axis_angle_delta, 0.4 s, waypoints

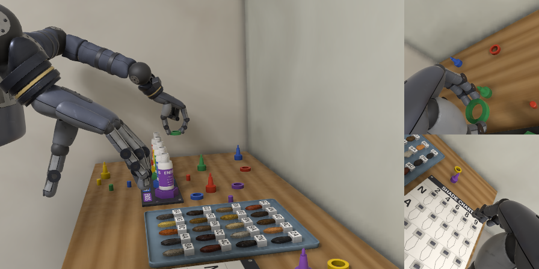R 406 -315 237, 0 0 -100, 96 30 0, 96, tips 15 -12 123, 21 106 124, 4 106 125, -13 107 122, -28 104 102. L 421 543 159, 0 1 -100, -88 -47 -1, 30, tips 15 -23 124, 24 -68 125, 6 -67 125, -10 -41 57, -22 -41 52. Base. Camera 573 -849 395, -5 98 -18, 100 4 -5

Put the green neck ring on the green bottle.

right position: 0.0 0.0 0.0
left position: -4.6 -4.9 0.0; rotation: -0.07 0.03 1.00 9.3; gripper: 1.6; thumb: 0.1 -1.4 -0.3; index: 0.0 0.6 -0.1; middle: 0.0 0.8 -0.3; ring: 0.0 -0.2 -0.2; little: 0.0 -0.1 0.0
base: 0.0 0.0 0.0
